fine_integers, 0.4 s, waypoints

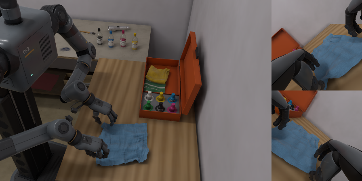R 433 -159 57, 13 5 -99, 96 24 14, 41, tips 17 18 123, 26 75 125, 6 75 124, -13 41 67. L 398 22 53, 12 3 -99, -98 -18 -13, 42, tips 17 -18 124, 26 -76 125, 6 -75 124, -13 -40 67. Base. Camera 749 -743 1027, -19 71 -67, 95 30 4
43301,-15878,5711,18878,24094,1818,4108,1719,1787,12316,2613,7542,12482,560,7548,12442,-1314,4065,6702,39822,2158,5308,-23363,19424,-1133,4180,1665,-1750,12360,2619,-7615,12490,560,-7545,12446,-1310,-4015,6664,0,0,0

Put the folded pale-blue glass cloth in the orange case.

51486,-12400,5539,18811,24993,582,4164,1723,1686,12363,2602,7550,12480,560,7544,12515,-1322,4065,6714,47079,4704,5216,-24675,18955,-210,4178,1663,-1765,12361,2603,-7625,12487,560,-7559,12452,-1326,-3978,6647,-12,0,-1
